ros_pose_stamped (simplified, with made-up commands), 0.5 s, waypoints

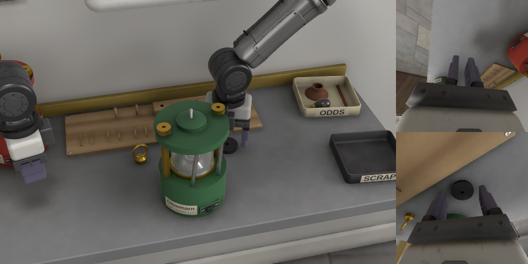R 282 -102 23, -1 0 -100, -33 -94 0, 66. L 151 290 131, 1 0 -100, 98 21 1, 16. Base. Camera -558 140 786, 74 -16 -65, -21 -98 0
right_pose: {position: {x: 0.2817, y: -0.1023, z: 0.0231}, orientation: {x: 0.986, y: -0.166, z: -0.004, w: 0.000}}
right_gripper: {position: 0.0655}
left_pose: {position: {x: 0.1509, y: 0.2899, z: 0.1307}, orientation: {x: 0.627, y: 0.779, z: 0.002, w: 0.005}}
left_gripper: {position: 0.0165}
base: {forward: 0.0000, left: 0.0000, turn_left: 0.000}

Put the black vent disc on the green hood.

right_pose: {position: {x: 0.2820, y: -0.1031, z: 0.0053}, orientation: {x: 0.986, y: -0.166, z: -0.004, w: 0.000}}
right_gripper: {position: 0.0425}
left_pose: {position: {x: 0.1508, y: 0.2899, z: 0.1312}, orientation: {x: 0.627, y: 0.779, z: 0.002, w: 0.005}}
